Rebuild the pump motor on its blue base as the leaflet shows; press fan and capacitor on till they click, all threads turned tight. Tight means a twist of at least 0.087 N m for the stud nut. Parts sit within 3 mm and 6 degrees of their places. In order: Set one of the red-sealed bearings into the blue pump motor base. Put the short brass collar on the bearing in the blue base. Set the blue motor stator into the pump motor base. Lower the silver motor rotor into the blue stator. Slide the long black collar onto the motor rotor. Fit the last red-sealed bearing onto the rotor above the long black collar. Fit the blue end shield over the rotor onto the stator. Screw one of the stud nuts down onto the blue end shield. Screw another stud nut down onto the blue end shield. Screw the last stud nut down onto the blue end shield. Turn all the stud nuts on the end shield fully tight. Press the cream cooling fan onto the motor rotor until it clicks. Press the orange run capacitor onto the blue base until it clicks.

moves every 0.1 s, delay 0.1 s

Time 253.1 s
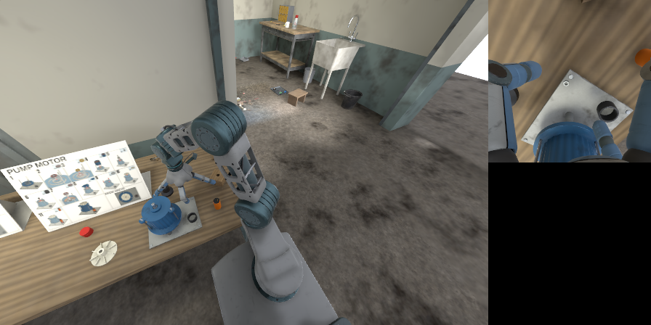C548 R433660352501600500522499403097t500443658i624500638m500559657r376500638e486554324

R496511498t500512495m500488499
Rt500512483m500488490
R500500500t500511477m500488482
Rt500512476m500487472
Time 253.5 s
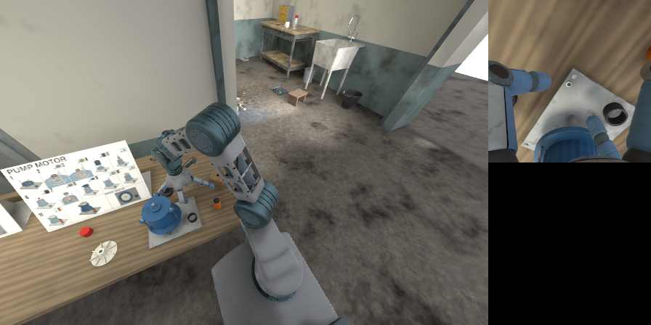C548 R432664351500600500521500402066t500459647i624500638m500544653r376500638e483556325

Rt500511485m500488478
Rt500511492m500489486
Rt500509498m500490495
Rt500512499m500489498
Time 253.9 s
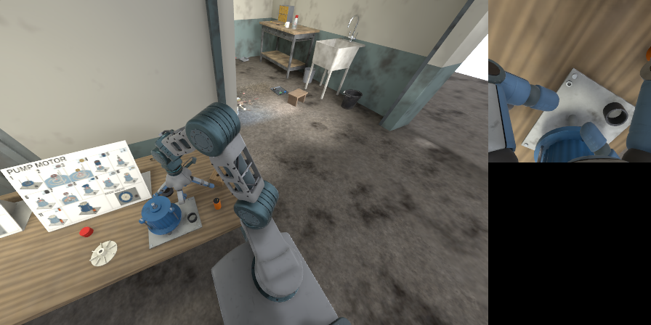C548 R431664351500600500521500402037t500473628i624500638m500529628r376500638e483556325

Rt500508500m500488499
Rt500502499i499500501m500497498r501500501
Rt500501500i499500500m500499500r500500499
Rt500502499m500498499r501500500
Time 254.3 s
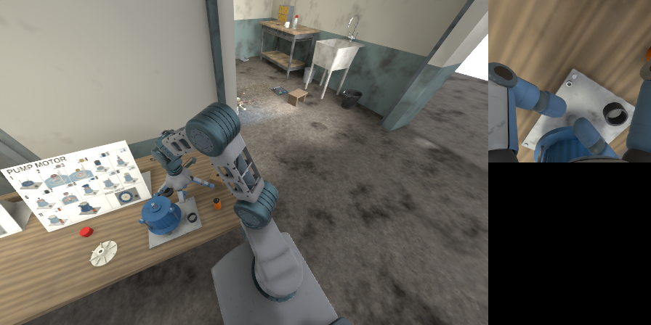C548 R431664351500600500521500402019t500481627i624500638m500520627r376500638e483556325

Rt500505497i497500503m500492496r504500503
Rt500501501i499500501m500499501r501500501
Rt500501500i501500500m500499499r499500499
Rt500500502i502500498m500500503r497500498
